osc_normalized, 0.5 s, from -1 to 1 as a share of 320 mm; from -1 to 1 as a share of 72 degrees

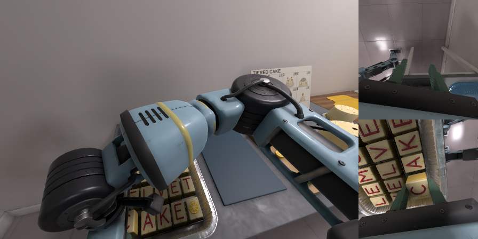R 313 95 83, 1 0 -100, -100 -5 -1, 43. L 354 382 159, 1 -1 -100, 98 -19 1, 50. Base. Head -10 38. Camera 220 -16 454, 77 -14 -62, -18 -98 0

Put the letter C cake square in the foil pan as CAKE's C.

[0.000, 0.000, -0.098, 0.000, 0.000, 0.000, 0.23, 0.000, 0.000, 0.000, 0.000, 0.000, 0.000, 0.10, 0.000, 0.000, 0.000, 0.000, 0.000]
